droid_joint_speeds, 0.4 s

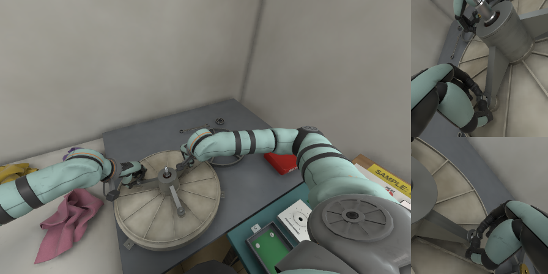R joints 52 60 -57 121 63 -91 99, 476 -192 67, -1 -1 -100, 100 1 -1, 3, tips 15 27 90, 15 48 91, 6 36 61. L joints 72 40 -72 100 80 -58 34, 477 -8 68, -1 1 -100, -50 86 2, 2, tips 15 -28 89, 16 -48 91, 6 -36 59. Torso joints 277. Base. Head -30 38. Camera 117 -44 560, 62 -39 -68, -49 -87 5

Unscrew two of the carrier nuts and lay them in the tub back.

[0.11, 0.29, -0.09, -0.48, 1.19, 1.48, -3.37, 1.00, 0.000, 0.000, 0.000, 0.002, -0.004, -0.001, 0.000, 0.000, -0.007, -0.02, -0.37, 0.00, 0.21, -0.51, -1.71, 3.08, 1.00, 0.000, 0.000, 0.000, 0.000, 0.000, 0.000, 0.000, 0.000, -0.007, -0.002, 0.000, 0.000, 0.000, 0.00, 0.00]
